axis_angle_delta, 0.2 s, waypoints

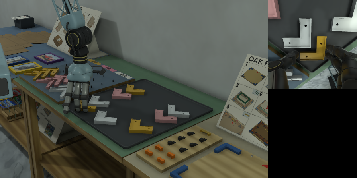R 458 166 27, -1 -2 -100, -51 -86 2, 89, tips 0 -57 176, 30 54 179, 0 55 179, -30 125 157. Base. Camera 117 -1204 693, 36 85 -40, 92 -39 1

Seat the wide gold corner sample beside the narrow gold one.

position: 0.0 0.0 -0.2; rotation: -0.81 0.57 -0.13 0.3; gripper: 9.0; thumb: 0.0 0.0 0.0; middle: 0.0 0.1 0.0; ring: 0.0 0.0 0.0
base: 0.0 0.0 0.0
